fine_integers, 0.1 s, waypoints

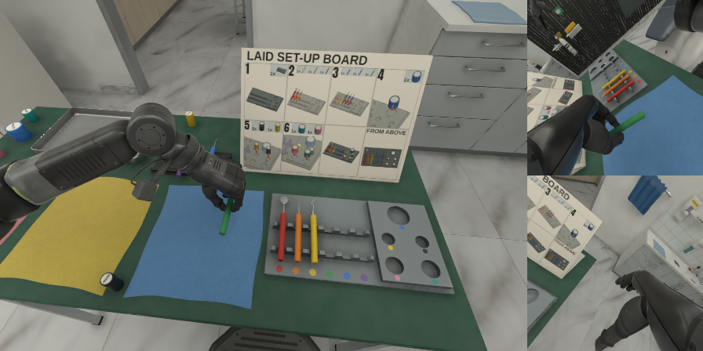R 409 -456 265, 0 0 -100, 100 0 0, 96, tips 15 -12 123, 21 106 124, 4 106 125, -13 107 122, -28 104 102. L 356 110 65, 0 0 -100, 1 100 0, 0, tips 15 -35 124, 16 -57 126, 7 -45 63, -10 -42 56, -22 -41 51. Base. Head 6 49. Camera 92 6 517, 62 7 -78, 10 -100 -1
40906,-45603,26520,22217,22202,46,9600,1494,-1203,12307,2111,10564,12424,394,10633,12532,-1255,10668,12163,-2816,10435,10223,35646,11026,6489,-194,-31381,-66,46,1533,-3525,12413,1592,-5665,12568,689,-4476,6294,-1009,-4229,5609,-2175,-4134,5059,0,0,0,983,8502

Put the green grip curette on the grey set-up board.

40923,-45600,26559,22224,22229,8,9600,1492,-1200,12307,2112,10562,12425,393,10631,12533,-1256,10666,12164,-2816,10434,10224,34668,4626,6581,-326,-31350,-15,53,1611,-4743,12046,1773,-4528,12180,684,-4483,6344,-1040,-4214,5635,-2133,-4137,5045,35,-17,2,1006,8489
